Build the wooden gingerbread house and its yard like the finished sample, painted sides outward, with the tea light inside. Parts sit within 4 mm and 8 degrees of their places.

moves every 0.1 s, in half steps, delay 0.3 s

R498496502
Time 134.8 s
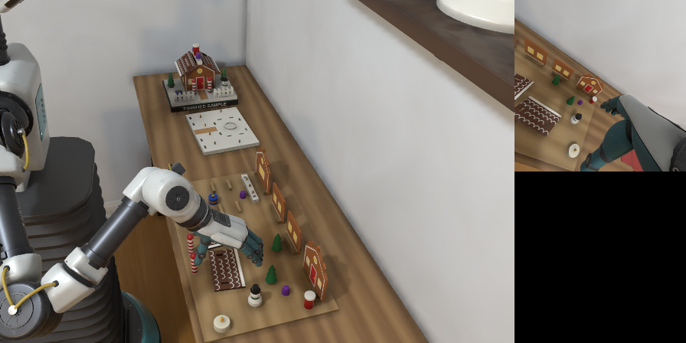C537 R493692425500600500598500520096t515488623i521606624m504606625r487607622l472604602e409683384

hold
R498496500500502500500
R498496496500504500500
R498496492500508502500
R497496486500510504500
R497494482500512504500
R495492478500516504500
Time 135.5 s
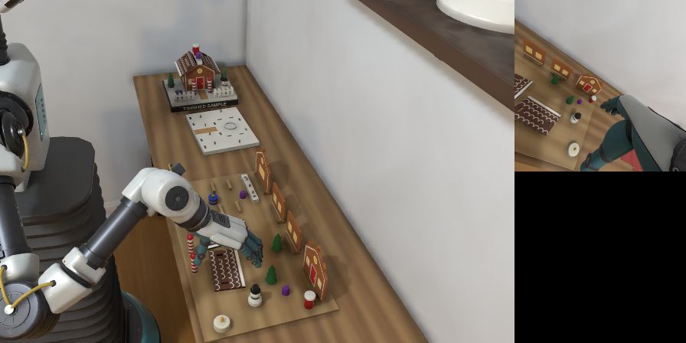C537 R493692424500600500598500518096t515488623i521606624m504606625r487607622l472604602e408682382

R493490476500518504500
R494490472500520504500
R494488470500522504500
R496486472500526504500
R496482472500526504500e495428474
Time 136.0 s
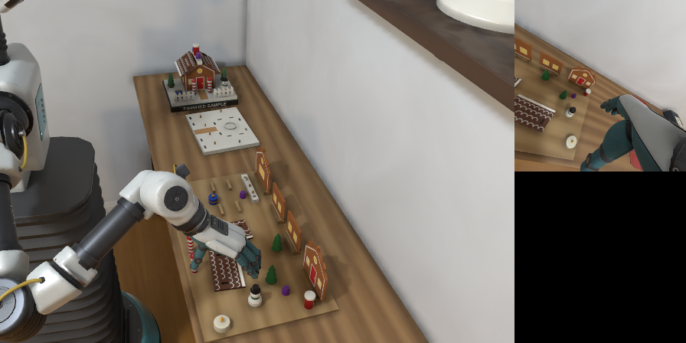C537 R492691418496600500600504506096t515488623i521606624m504606625r487607622l472604602e406674377

R497482474500528504500e495420480
R497478476498528504500e495398480
R497480480498528504500e501400488
R501476484498528502500e504400496
R503476486498530500500e508400504
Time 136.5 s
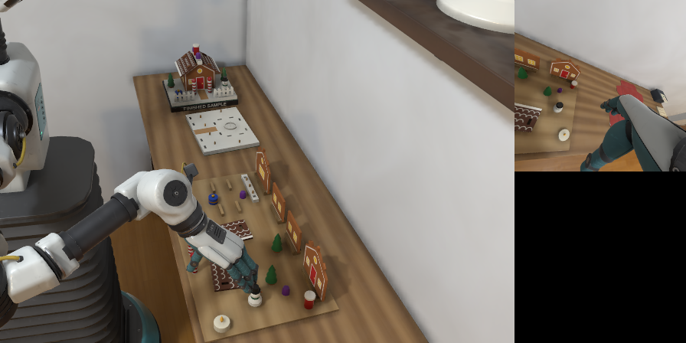C537 R490688410492600502598508483096t515488623i521606624m504606625r487607622l472604602e403653369

R504476492498530500500e509400511
R504476496498528500500e515404519
R506478500498528498500e519410527
R508478504498526498500
R508482508498524498500
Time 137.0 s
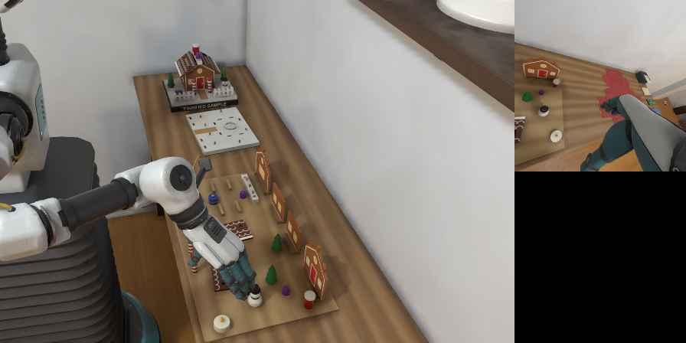C537 R491683406491600502591509459096t515488623i521606624m504606625r487607622l472604602e404627368

R507484512498524496500
R509484515496522496500
R509486517496520496500
R509488519498518496500
R507492518498516494500
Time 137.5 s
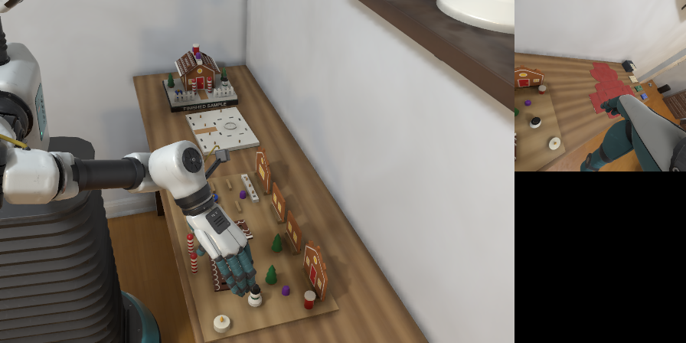C537 R493679408494600502580506440096t515488623i521606624m504606625r487607622l472604602e410604377

R505494516498514496500
R505494516498512496500
R503494516498510496500
R503496514500508496500
R501498512500506498500
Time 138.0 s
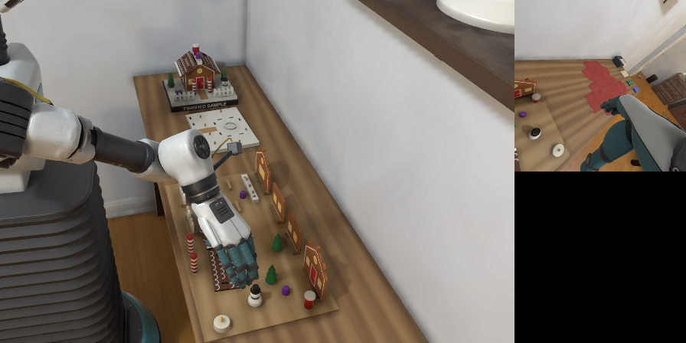C537 R496678412498600500570502428096t515488623i521606624m504606625r487607622l472604602e418588392

hold
R498496506
R498496504500502500500
hold
hold
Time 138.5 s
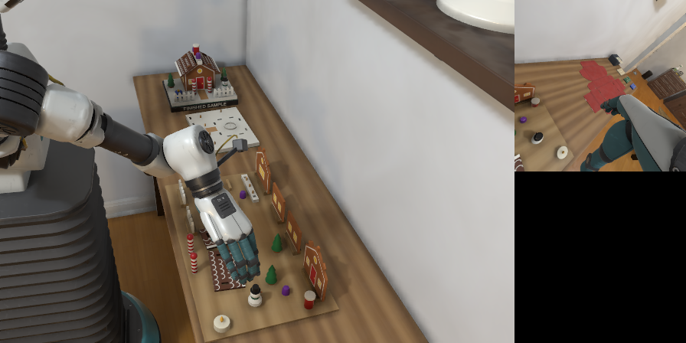C537 R497678414500600500566500425096t515488623i521606624m504606625r487607622l472604602e420585397

hold
hold
hold
R496494502
R496492504
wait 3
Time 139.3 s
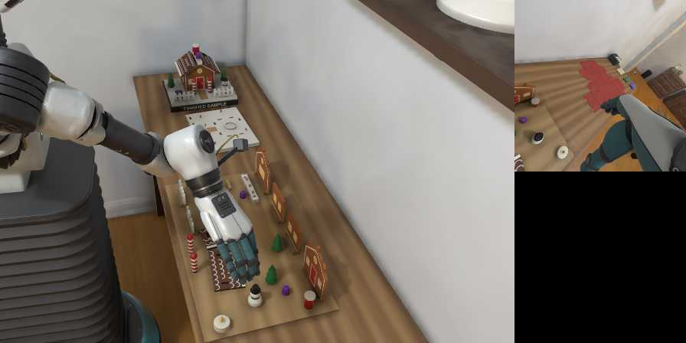C537 R497678414500600500566500425096t515488623i521606624m504606625r487607622l472604602e420584398

hold
R498504502e501514490
R498518502e503530488
R498538502e505550484
R500552502e507562482
R500554502e507566480
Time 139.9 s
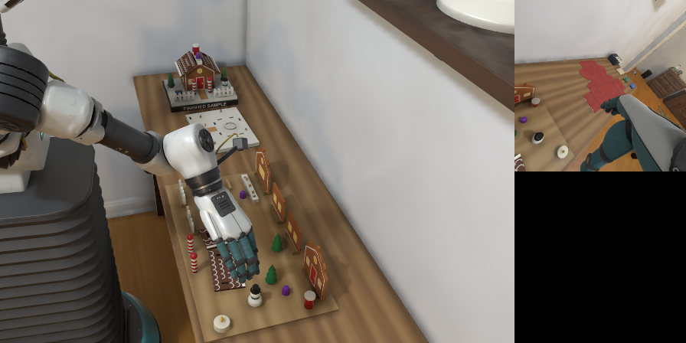C537 R497678414500600500566500425096t515488623i521606624m504606625r487607622l472604602e420584398

R498546502e503562480
R496536502500498500500e499556482
R496530502e499552482
R498528502500500500500e499552484
R498530502e497558482
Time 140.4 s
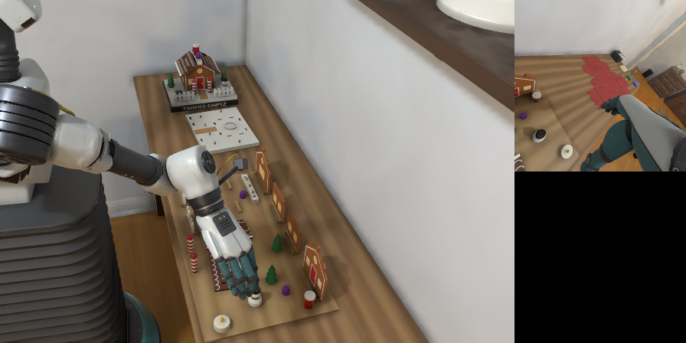C537 R497692414499600500566500425096t515488623i521606624m504606625r487607622l472604602e422600394

R498526502e491562477
R496510502500500498500e487548479
hold
hold
hold
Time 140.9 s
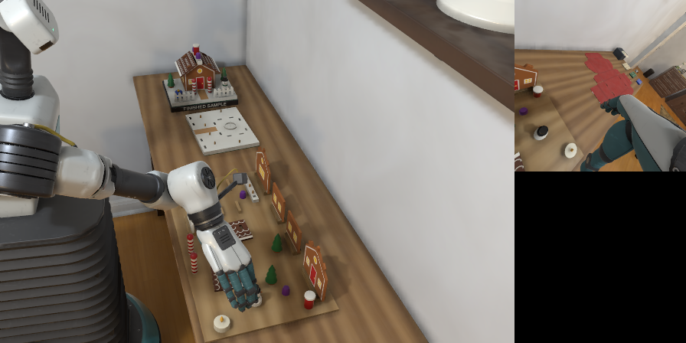C537 R497699414499600500566501425096t515488623i521606624m504606625r487607622l472604602e421610391

hold
hold
hold
Rr500497501
Ri501500500m501500500r500476499l501488505
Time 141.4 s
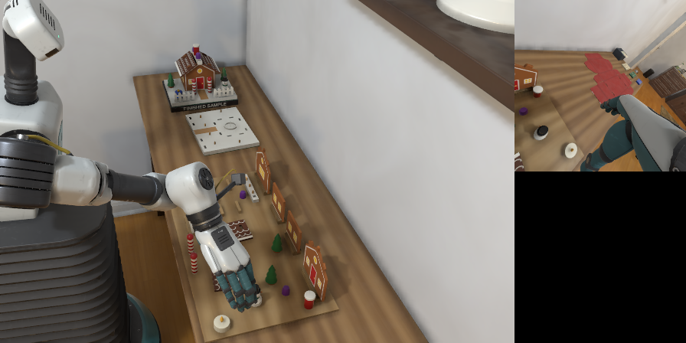C537 R496699414500600500566500425096t515488623i521606624m504606625r487607622l472604602e420613390

Ri502500500m502500500r501442481l505457504
Ri502500500r502441455l507438480
Rr503465451l505452456
Rl502481460
Rl501499477
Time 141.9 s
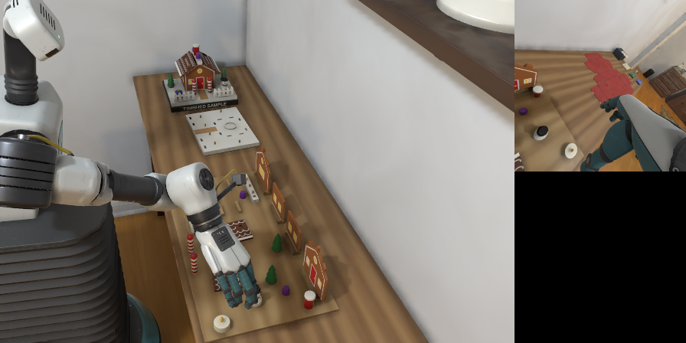C537 R496699414500600500566500425096t515488623i522605624m505606625r487575619l474586609e420613390

Rl501500495
R498500502t500508501i500489501m500492500r500500496l500500496
R494512504500502500500t500512501i500485501m500488500
R490530505500506500500t500514501i501487500m500488500l500501498
R484554507500512500500t500512500i501489500m500488500
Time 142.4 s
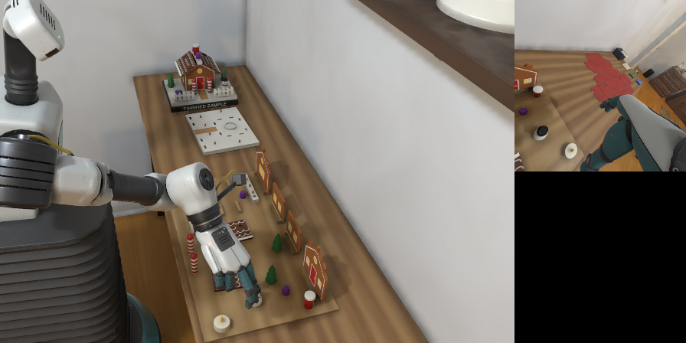C537 R496699414500600500566500425096t515488623i523606624m506606625r490540570l479539562e420613390

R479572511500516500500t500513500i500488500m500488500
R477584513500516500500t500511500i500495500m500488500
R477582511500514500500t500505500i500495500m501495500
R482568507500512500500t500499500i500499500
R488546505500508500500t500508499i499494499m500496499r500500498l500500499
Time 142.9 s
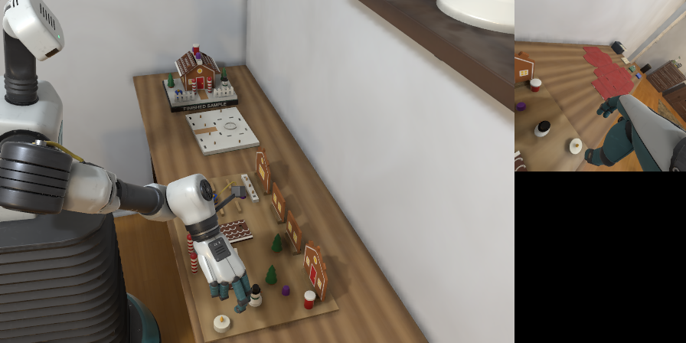C537 R493711416500600500560500420059t515509624i524582625m506585625r490540567l479539560e428617392

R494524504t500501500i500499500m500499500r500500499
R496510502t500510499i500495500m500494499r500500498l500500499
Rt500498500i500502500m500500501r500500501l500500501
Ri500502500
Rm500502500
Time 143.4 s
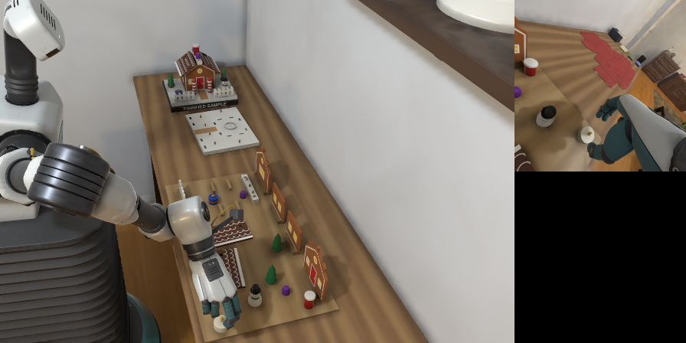C537 R491725417500600500554500416048t515516624i523578625m506580625r490540566l479539559e435620395

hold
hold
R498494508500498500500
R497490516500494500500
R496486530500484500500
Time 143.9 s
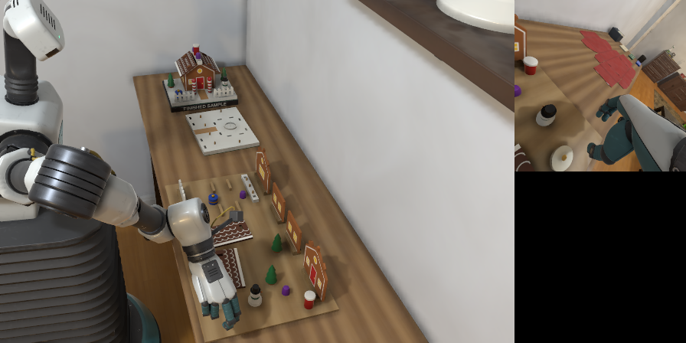C537 R490725417500600500554500416050t515514624i524579625m506579625r490540566l478539560e436620395

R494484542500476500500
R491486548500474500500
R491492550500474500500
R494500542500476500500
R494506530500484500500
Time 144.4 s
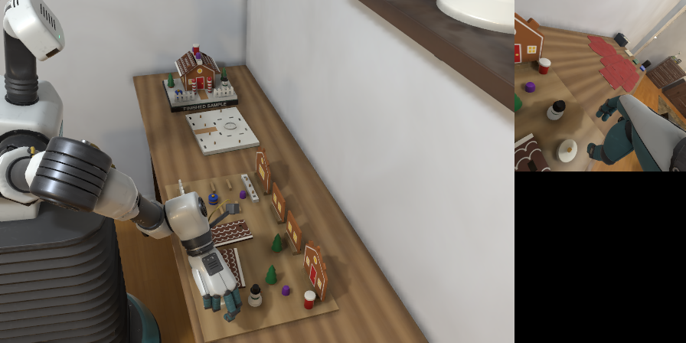C537 R490724422499600500561501421050t515514624i524579625m506579625r490540566l478539560e436618397

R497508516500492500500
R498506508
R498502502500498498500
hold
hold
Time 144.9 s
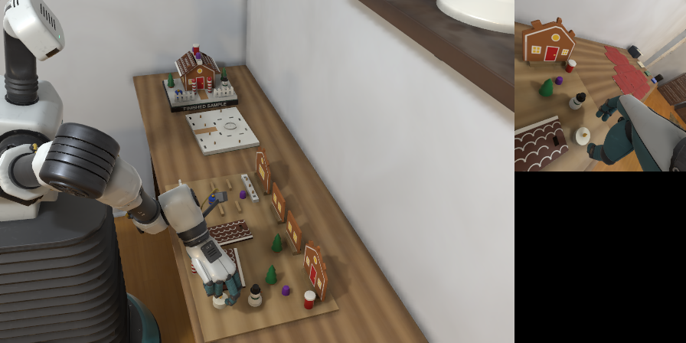C537 R489724430499600500573500432050t515514624i524579625m506579625r490540566l478539560e438616402

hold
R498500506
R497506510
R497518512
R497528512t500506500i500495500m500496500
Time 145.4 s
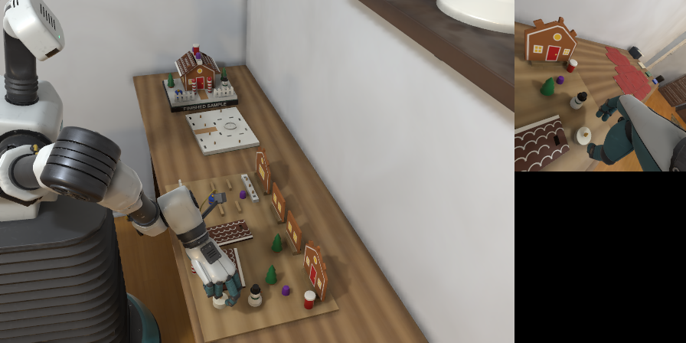C537 R489725430500600500574500433050t515514624i524579625m506579625r490540566l478539560e439617401

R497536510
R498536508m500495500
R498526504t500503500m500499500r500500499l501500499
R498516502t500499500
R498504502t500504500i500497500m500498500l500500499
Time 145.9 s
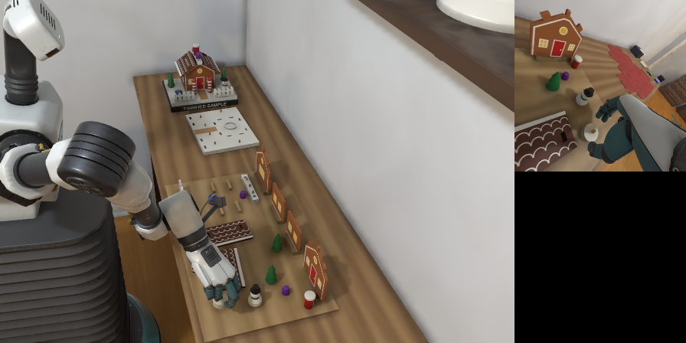C537 R489731432500600500574500433043t515518624i524576625m506576625r490540566l478539560e444618407

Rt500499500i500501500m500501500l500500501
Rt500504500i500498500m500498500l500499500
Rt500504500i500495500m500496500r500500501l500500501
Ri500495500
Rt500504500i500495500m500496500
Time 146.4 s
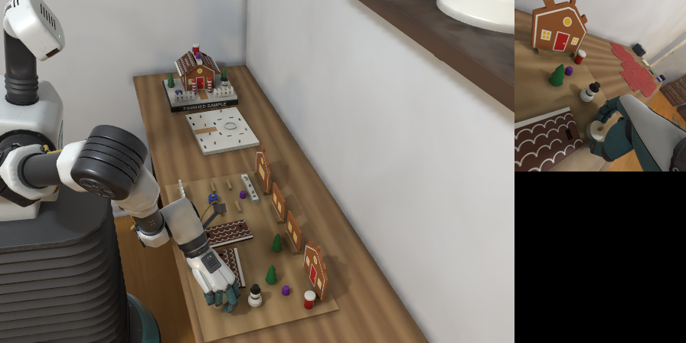C537 R489735433500600500574500433037t515521624i524573625m506574625r490540566l479539559e447621409

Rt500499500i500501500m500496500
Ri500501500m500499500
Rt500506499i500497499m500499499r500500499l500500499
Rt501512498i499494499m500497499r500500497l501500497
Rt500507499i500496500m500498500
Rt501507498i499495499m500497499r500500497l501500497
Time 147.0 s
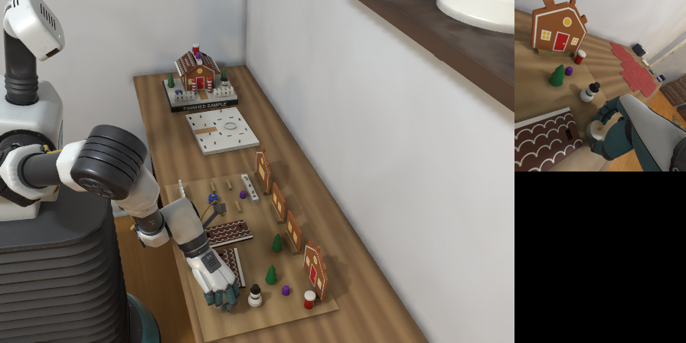C537 R489735433500600500574500433032t515523624i524571625m506569625r490540566l479539560e447621408

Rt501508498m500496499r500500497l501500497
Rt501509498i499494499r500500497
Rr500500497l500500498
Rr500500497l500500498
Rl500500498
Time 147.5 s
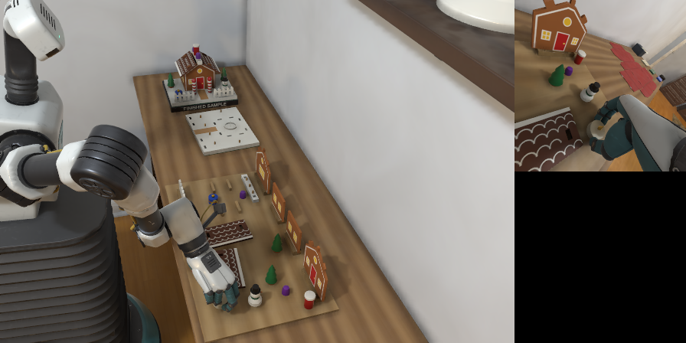C537 R489735433500600500574500433029t515525624i524569625m506569625r490540562l479539556e447621408

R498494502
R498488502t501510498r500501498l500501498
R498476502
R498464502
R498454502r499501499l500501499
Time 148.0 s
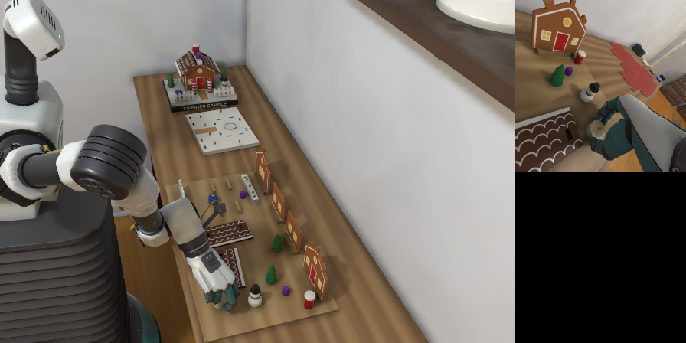C537 R489735433500600500574500433029t515525624i524569626m506569625r491539558l479539553e447621408

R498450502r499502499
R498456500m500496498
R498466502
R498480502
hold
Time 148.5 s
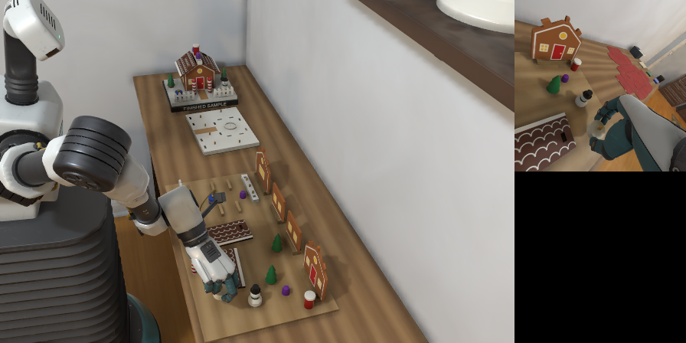C537 R489725433500600500574500433029t515525624i524569626m506569625r490542556l478541551e440614406

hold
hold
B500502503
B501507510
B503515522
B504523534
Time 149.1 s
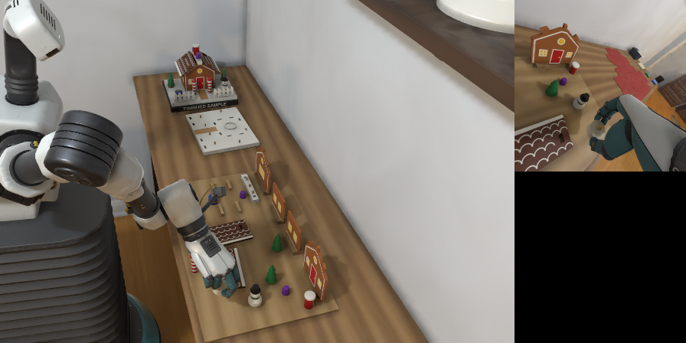C537 R489723433500600500574500433029t515525624i524569626m506569625r490542556l478541551e439613406

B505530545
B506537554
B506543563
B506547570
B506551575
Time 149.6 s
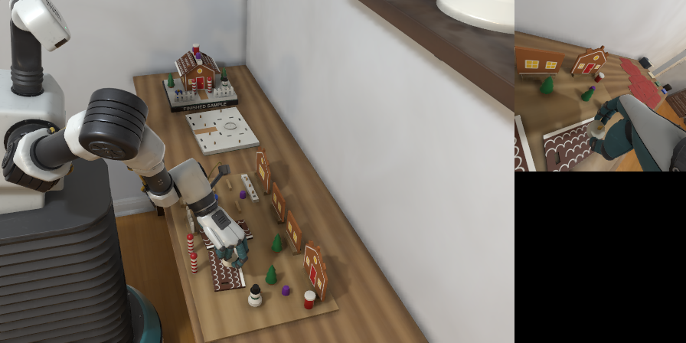C537 R494723459500600500581500442029t515525624i524569626m506569625r490542556l478541551e446612424

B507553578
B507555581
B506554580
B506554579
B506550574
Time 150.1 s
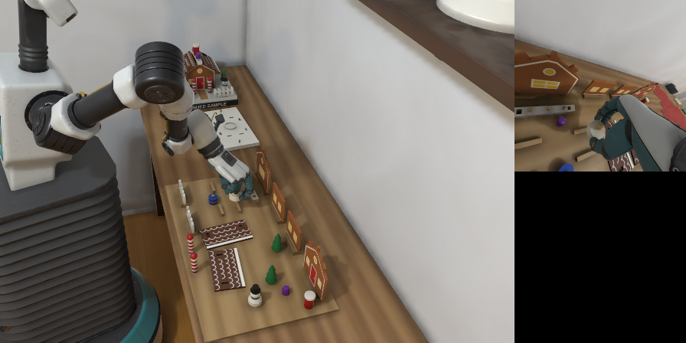C537 R493723521500600500594500465029t515525624i524569626m506569624r490542556l478541551e457613472

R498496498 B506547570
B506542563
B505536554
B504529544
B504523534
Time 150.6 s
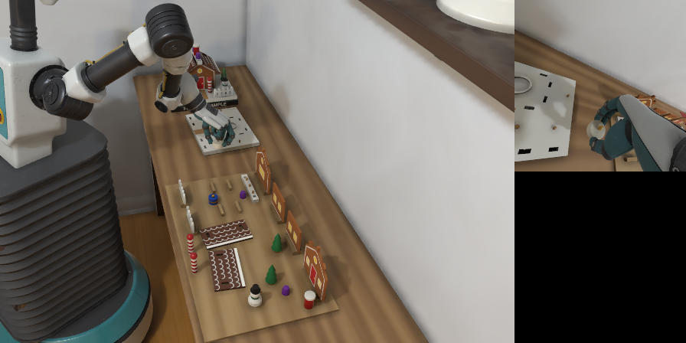C537 R476723582500600500600500492029t515525624i524569626m506569624r490542556l478541551e454613525

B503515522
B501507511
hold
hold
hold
